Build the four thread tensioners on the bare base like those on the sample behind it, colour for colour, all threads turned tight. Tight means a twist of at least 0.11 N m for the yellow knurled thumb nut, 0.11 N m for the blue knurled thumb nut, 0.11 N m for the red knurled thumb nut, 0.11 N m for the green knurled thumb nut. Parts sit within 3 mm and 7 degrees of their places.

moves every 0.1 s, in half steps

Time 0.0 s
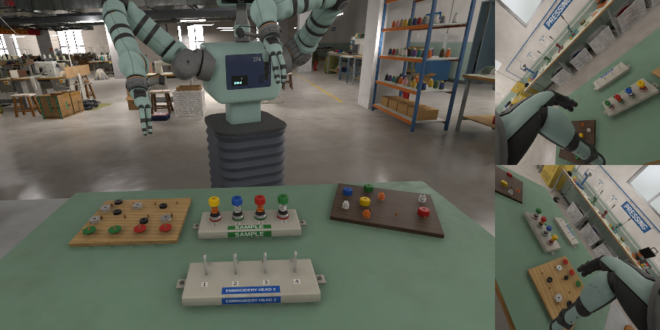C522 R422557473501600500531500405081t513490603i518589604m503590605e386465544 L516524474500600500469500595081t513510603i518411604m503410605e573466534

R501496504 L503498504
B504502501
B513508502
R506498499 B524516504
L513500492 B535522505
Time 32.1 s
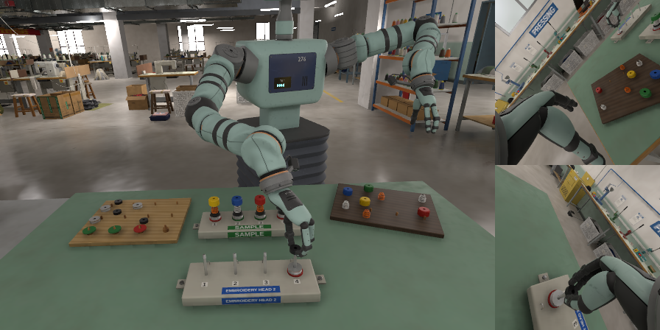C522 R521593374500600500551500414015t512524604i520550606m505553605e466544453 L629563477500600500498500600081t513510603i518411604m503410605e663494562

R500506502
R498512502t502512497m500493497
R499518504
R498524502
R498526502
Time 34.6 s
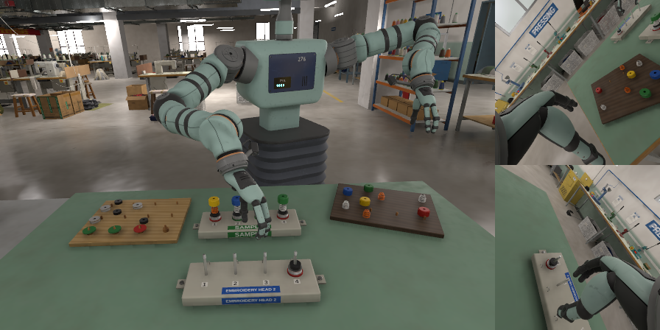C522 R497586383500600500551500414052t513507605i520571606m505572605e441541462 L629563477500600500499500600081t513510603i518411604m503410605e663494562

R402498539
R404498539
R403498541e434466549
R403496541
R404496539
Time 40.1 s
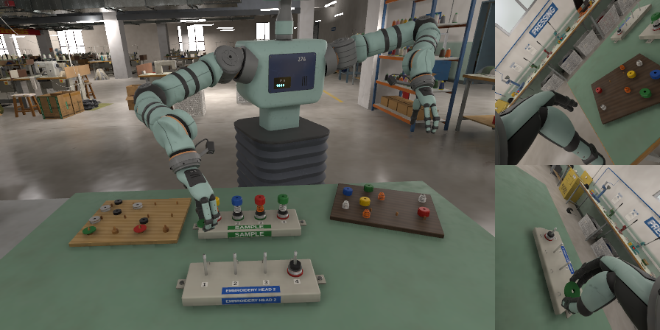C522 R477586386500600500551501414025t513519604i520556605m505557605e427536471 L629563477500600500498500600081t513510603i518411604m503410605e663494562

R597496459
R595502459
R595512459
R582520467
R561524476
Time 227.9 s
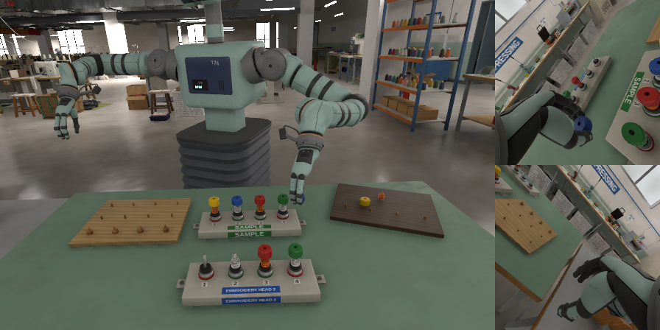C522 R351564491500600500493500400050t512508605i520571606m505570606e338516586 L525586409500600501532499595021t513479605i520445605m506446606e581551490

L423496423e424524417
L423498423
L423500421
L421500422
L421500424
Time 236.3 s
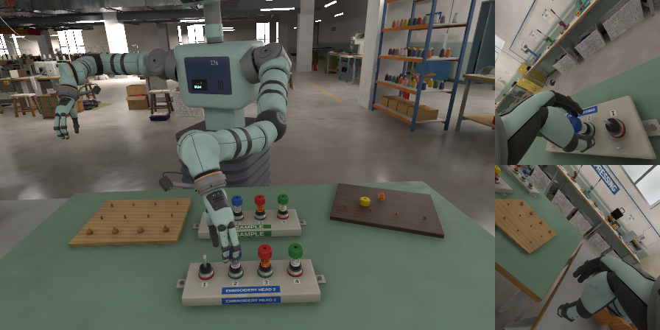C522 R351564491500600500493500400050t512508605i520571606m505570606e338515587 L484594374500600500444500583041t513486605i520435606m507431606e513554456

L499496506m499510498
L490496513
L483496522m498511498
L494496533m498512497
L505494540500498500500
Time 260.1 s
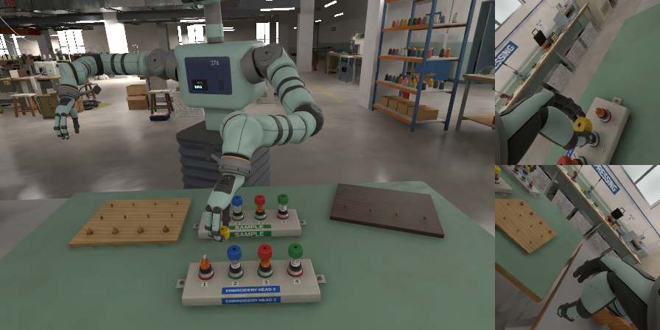C522 R351564491500600500493500400050t512508605i520571606m505570606e338515586 L481587377500600501533499594021t513480604i520446605m505445605e536550456

L452512472
L476508487
hold
L501500504
hold
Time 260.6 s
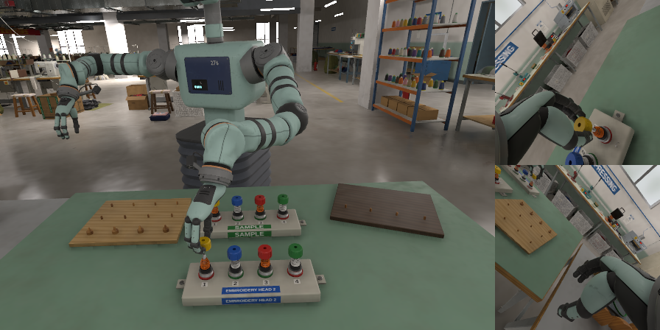C522 R351564491500600500493500400050t512508605i520571606m505570606e338515586 L475589372500600500533500595021t513480604i520446605m505445605e527549453

hold
hold
hold
hold
hold
L502504502
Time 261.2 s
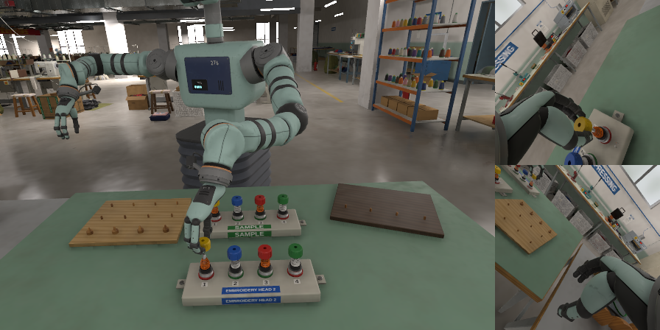C522 R351564491500600500493500400050t512508605i520571606m505570606e338515586 L474589373500600500533500595021t513480604i520446605m505445605e527549454

L500510502
hold
hold
hold
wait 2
L503496504
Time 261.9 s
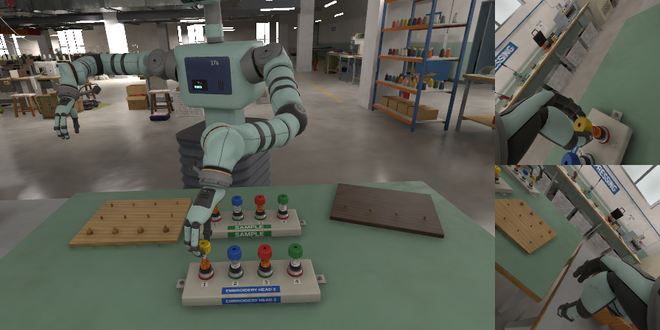C522 R351564491500600500493500400050t512508605i520571606m505570606e338515586 L474591373500600500533500595021t513480604i520446605m505445605e527550454

hold
L502496502
hold
L502496502
hold
L502500502
L502502502
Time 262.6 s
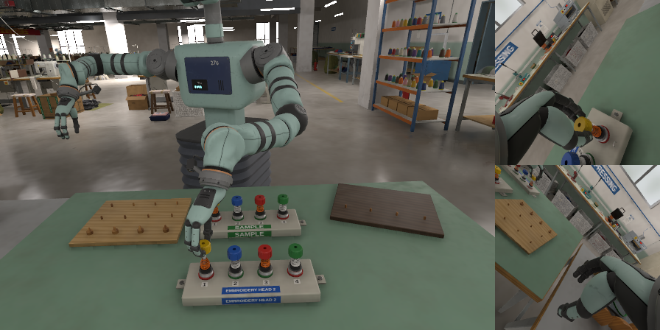C522 R351564491500600500493500400050t512508605i520571606m505570606e338515586 L474591373500600500533500595021t513480604i520446605m505445605e527550454

L502502502
L502504502
L500504502
L500504502
L502504502
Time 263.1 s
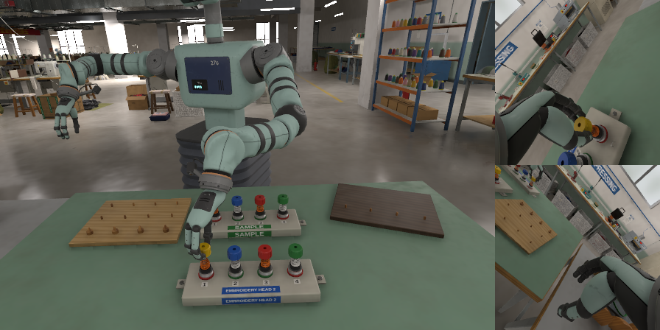C522 R351564491500600500493500400050t512508605i520571606m505570606e338515586 L474593373500600500533500594021t513479604i520446605m505445605e527551454

L502504502
L502502502
hold
hold
L489496524500492500500t500491498i499504499m500505498
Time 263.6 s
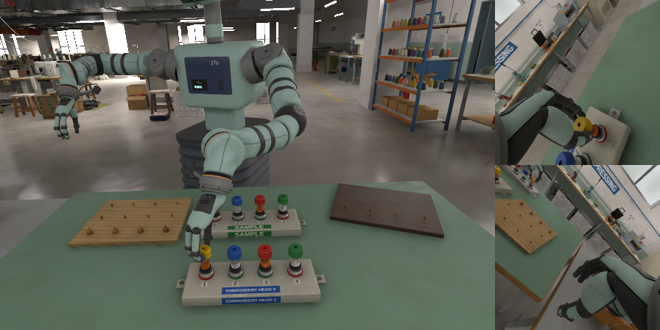C522 R351564491500600500493500400050t512508605i520571606m505570606e338515586 L474593373501600500532500595021t513478604i521445605m505444605e526551454

L477494541500486502500t500497500i500501500m500502500
L484494548500486502500t501504501i500500499m500504499
L506492548500486500500t500508501i500497500m499507498
L533494534500484500500t500506500i500496500m499506498
L550496516502482500500t500505500i500496501m499503498
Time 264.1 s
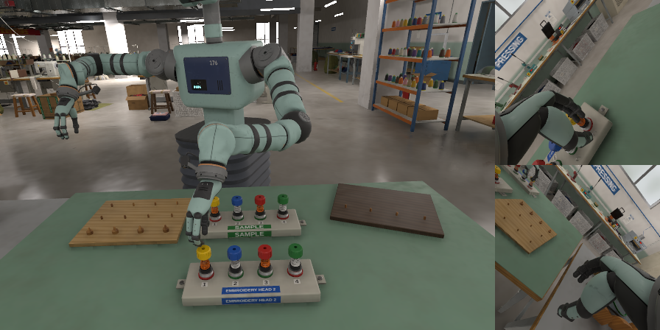C522 R350564491500600500493500400050t512508605i520571606m505570606e338515587 L472592383499600499520501598024t513480604i520445605m506443605e531556458

L556502493502482500500t500506500i500493501m499494500
L541504476502484500500i500492500m499490500
L514502472502484500500m499493500
L488500473500484498500i500491501m500498500
L461498481500486498500i501490501
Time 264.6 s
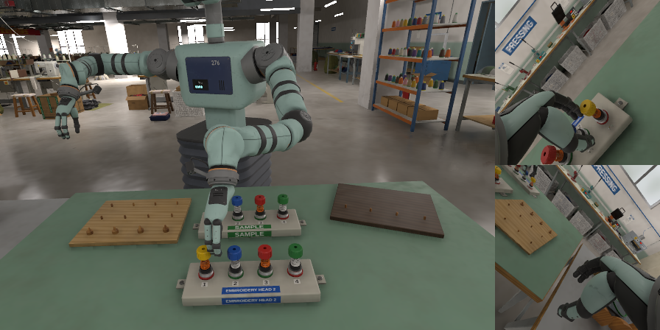C522 R352564491500600500493500400050t512508605i520571606m505570606e338516586 L481593378500600500504500600036t513486604i519440604m505435605e530555457

L445496493500486500500i502491501
L441496510500486502500i502498500
L453496522498486500500i501502500
L478498533498486500500i500504500m501508499
L507496535500486500500i500504500m500511499
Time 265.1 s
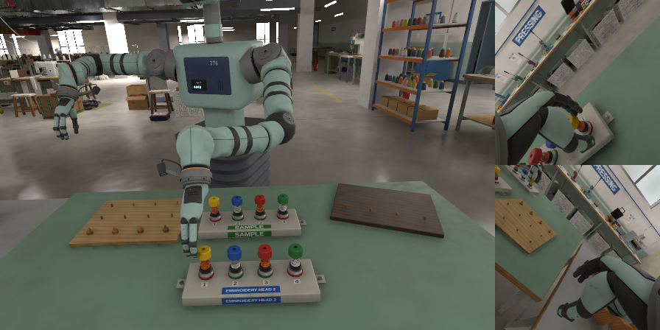C522 R350564491500600500493500400050t512508605i520571606m505570606e338515587 L468593380500600499490500599043t513486604i520433605m508428606e520556457

L532498530502484500500m498512498
L553498517500484500500i500502500m497511498
L556502499500482500500
L542504480502482500500m498499500
L514504470502484500500i500494501m499496501
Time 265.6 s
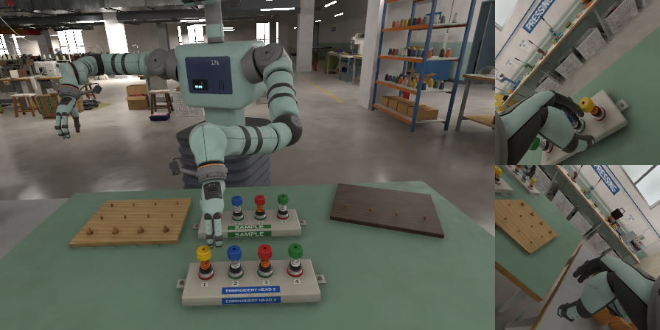C522 R352564491500600500493500400050t512508605i520571606m505570606e338516586 L479593381500600500475500597033t513486604i519441605m505440604e524558459

L484502468502484500500i500492501m500495501
L460500473500484500500i501492501
L443498483500486500500i502494500
L446496501500486500500i502501500
L458494518498486500500i501503500
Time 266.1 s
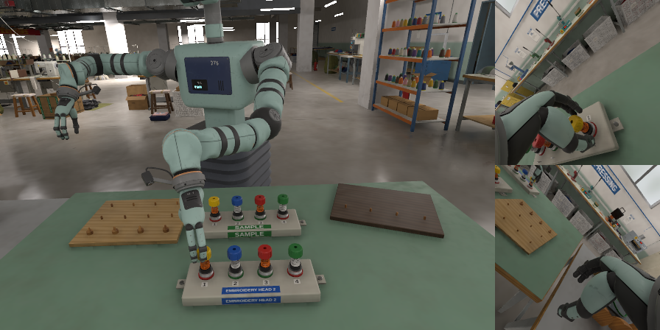C522 R351564490500600500493500400050t512508605i520571606m505570606e338516586 L468593376500600500461500592044t513486604i520432606m506427606e509552455

L484496532498486500500i500504500m500509499
L509496539500486500500m499512499
L537496533500484500500m498512498e526524511
L556498525500482500500m495509498
L553502505502482500500
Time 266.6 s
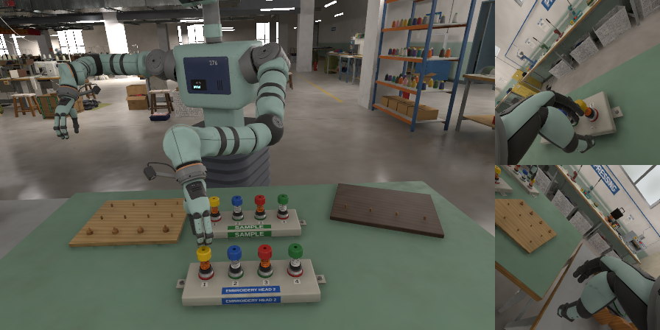C522 R351564492500600500493500400050t512508605i520571606m505570606e338515587 L473593383499600499449500586033t513486604i520440605m506441604e512558458

L536504483502484500500m499497501
L508504467502490500500i500493500m500495501
L483502460i501492500
L461498467i502493500
L451496478
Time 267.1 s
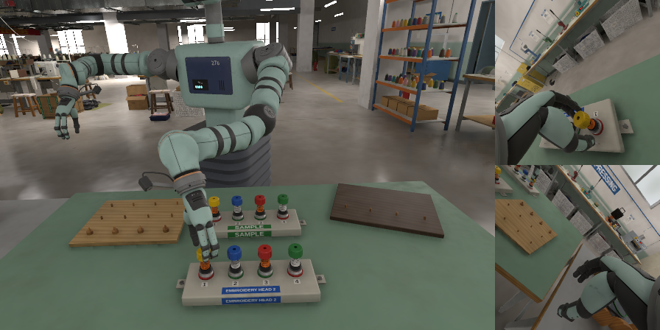C522 R351564490500600500493500400050t512508605i520571606m505570606e338516586 L472594374500600501444499583042t513486604i520431605m505431605e505549455

L465494493i501502501
L486494504498500500500i500503500
Li500503500m500507499
Lm500508499
Lm500509499
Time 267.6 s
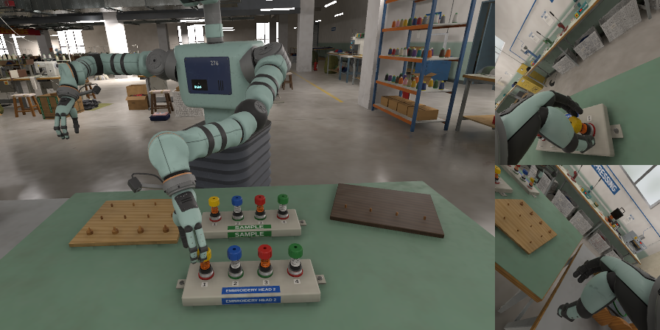C522 R351564491500600500493500400050t512508605i520571606m505570606e338515587 L469594374500600500444500583041t513486604i520435605m506431606e500546454

L499496506i500501500m499510499
L490496515
L483496524m498510498
L495496537m498512497
L510494545m497515497
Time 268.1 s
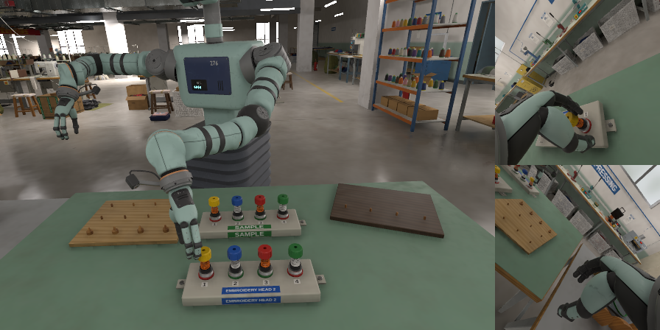C522 R351564490500600500493500400050t512508605i520571606m505570606e338515587 L466593378500600500445500583043t513486604i520435605m510427606e501550456

L504484534500492500500m495518496
L498474516500486500500m493519496
L512470498
L530480480502496500500m500496501
L542500466m501491502
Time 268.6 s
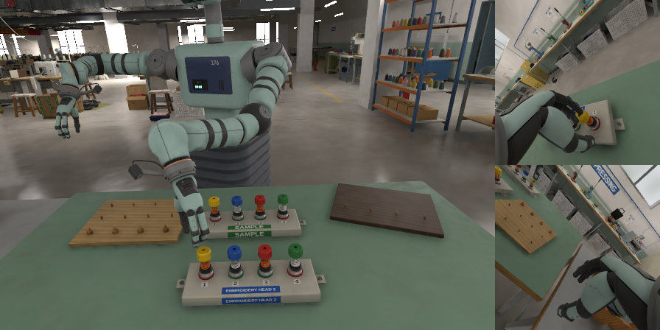C522 R351564491500600500493500400050t512508605i520571606m505570606e338515587 L470589378500600500440500580035t513486604i520435605m504442604e502549456

L547518461m501491502
L533524475
L513524494
L504514503
hold
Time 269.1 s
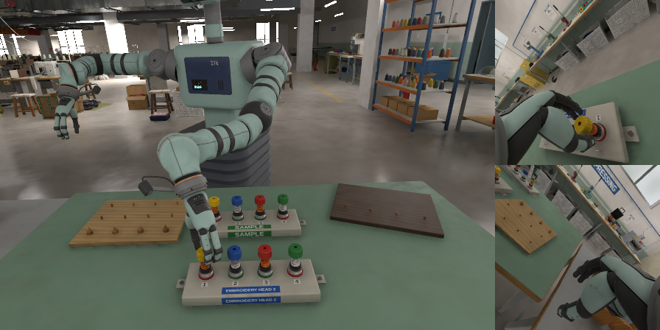C522 R351564491500600500493500400050t512508605i520571606m505570606e338515586 L475594373500600500440500580038t513486604i520435605m505436605e503547454

hold
hold
hold
hold
L503496504t500495500i500505500m500505500
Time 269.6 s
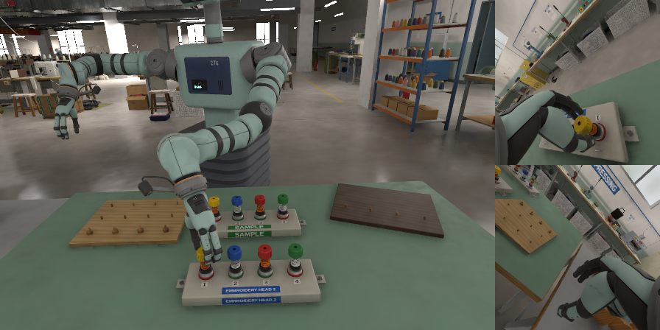C522 R351564491500600500493500400050t512508605i520571606m505570606e338515586 L475595373500600500440500580038t513486604i520436605m505436605e503547454

L503494504498498500500
L503496504500500500500t500495500i500505500m500505500
L503498504500502500500t500496500i500504500m500505500
L502498502t500496500i500504500m500504500
L502498502500502500500t500496500i500499500m500505500
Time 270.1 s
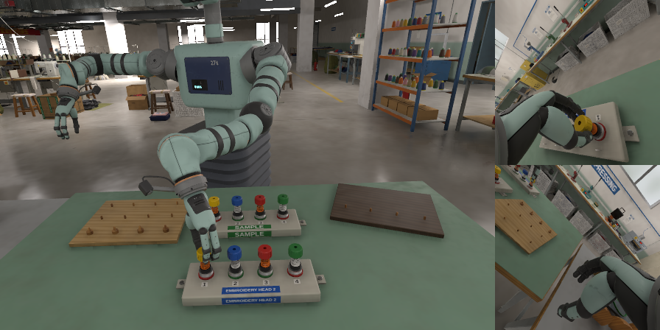C522 R351564491500600500493500400050t512508605i520571606m505570606e338515586 L475594373500600500440500580024t513479604i520442605m505443605e503548454

L502496502500506500500t500496500i500499500m500499500
L503496504500514500500t501490497i499506498m500505498
L502498502500540502500t502479493i498513497m500511496e548516500
L502498502500566502500t502479492m500512495
L502496502500578502500t501478492
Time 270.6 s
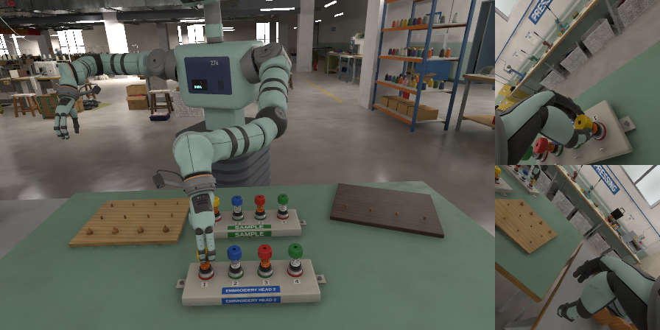C522 R351564491500600500493500400050t512508605i520571606m505570606e338515586 L475595373500600500466500594020t516476604i520443605m505444605e514552455

L502496502500582502500t499475490i499513496m500512495
L500496502500582500500t498473488i499515495m500514494
L498496502500580500500t497472487i498516494
L498496502500580500500i498516495
L499496504500582500500
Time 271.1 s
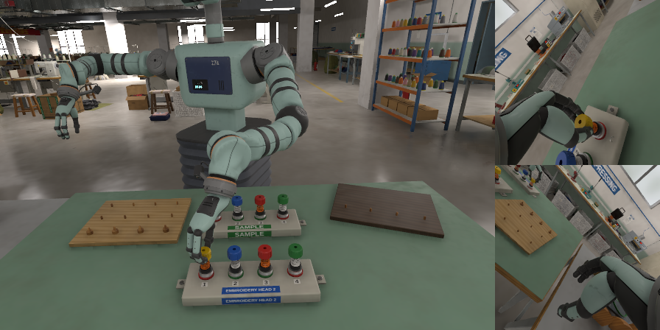C522 R351564491500600500493500400050t512508605i520571606m505570606e338515586 L475595373500600500541500591019t518476604i520443605m505445605e527551455

L499496504500582500500
L497496504500576500500t494473488m500514493
L495496507500548500500
L495494509500520500500t490473488i498517494m500512494
L495494509500506500500
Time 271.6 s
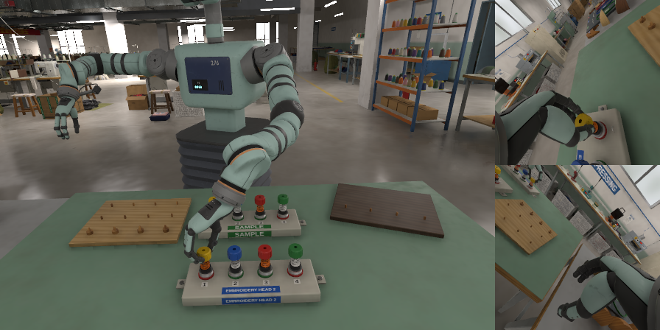C522 R351564490500600500493500400050t512508605i520571606m505570606e338515586 L475595372499600500580501560018t522475603i519443605m503447604e524547452

Lt488473487
Lt492478491i499513496m501509496
Lt496493498i500504499m501503499
Lt500501500i500499500m500499500
L497492506t500501500i500499500m500498500
L497488506t499502500i500499500m500497500
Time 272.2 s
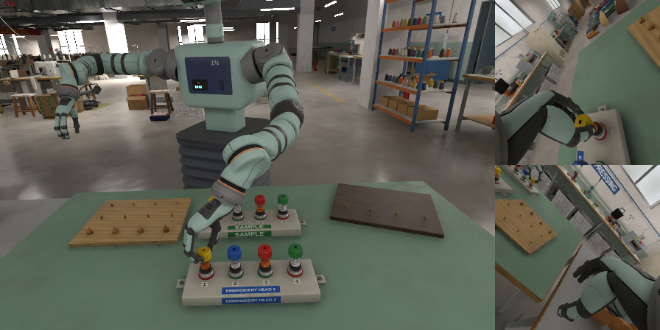C522 R351564491500600500493500400050t512508605i520571606m505570606e338515586 L475594372499600499581501559021t523477604i519441605m503445605e524547452

L499482506t499502500i500498500m500498500
L505472505502498498500t498507500i500494500m500494500
L525454509502486500500t495512501i500489500m501487500
L546440514500474500500t494512501i501490500m502487500
L569444521500468500500t494509500i501495500
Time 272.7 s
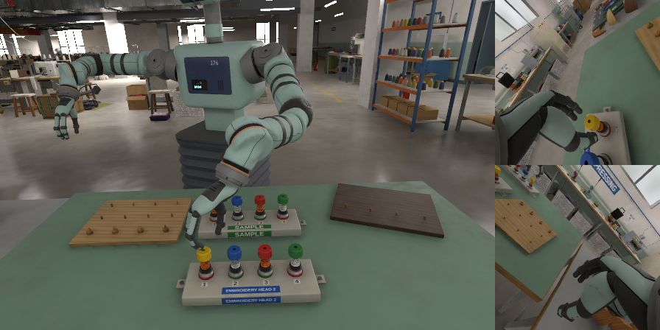C522 R351564491500600500493500400050t512508605i520571606m505570606e338515586 L479585374500600500574500567043t518488604i519431605m504433605e532546453

L586454527500464500500t496504500
L592460528500464500500t497502500m501499500
L592460528502464500500
L592460526502464500500
L588462527502466500500t499500500
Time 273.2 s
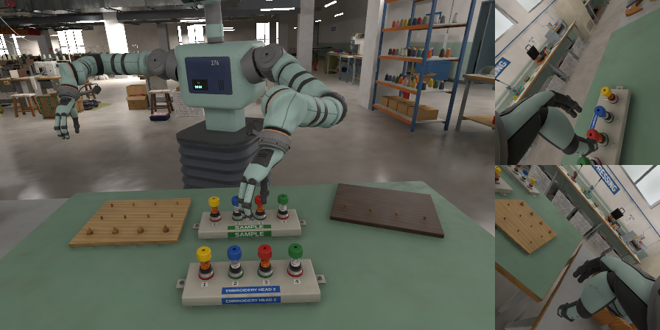C522 R351564491500600500493500400050t512508605i520571606m505570606e338515586 L504573381500600499547500588050t513492604i520430605m505430605e557544461

L574466523502472500500
L557474517500480500500
L532486510500488500500
hold
hold
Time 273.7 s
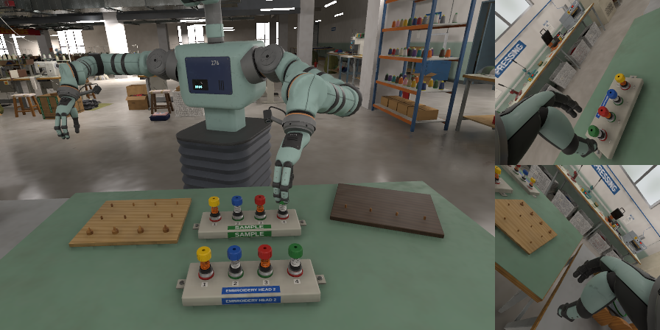C522 R351564491500600500493500400050t512508605i520571606m505570606e338516586 L516568385500600500532500595050t513492604i520430605m505430605e566540466

hold
hold
hold
hold
hold
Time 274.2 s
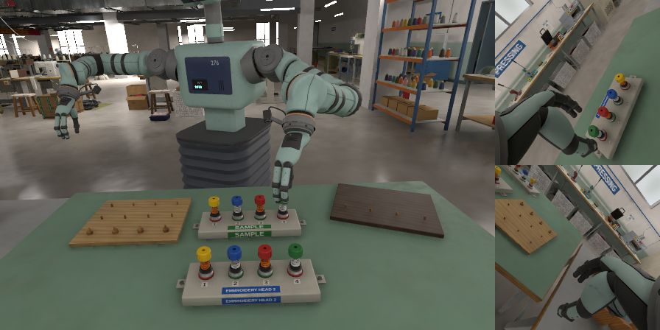C522 R351564491500600500493500400050t512508605i520571606m505570606e338516586 L516568385500600500532500595050t513492604i520430605m505430605e566540466

hold
hold
hold
hold
hold
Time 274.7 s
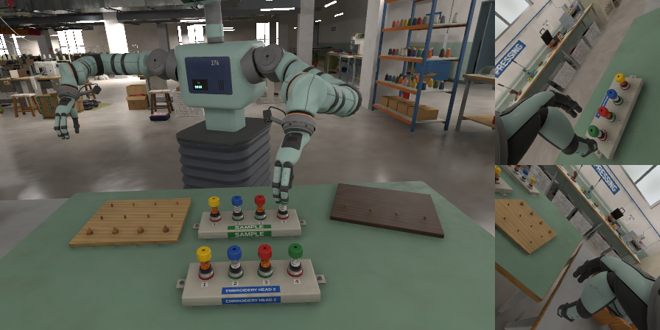C522 R351564491500600500493500400050t512508605i520571606m505570606e338516586 L516568385500600500532500595050t513492604i520430605m505430605e566540466

done
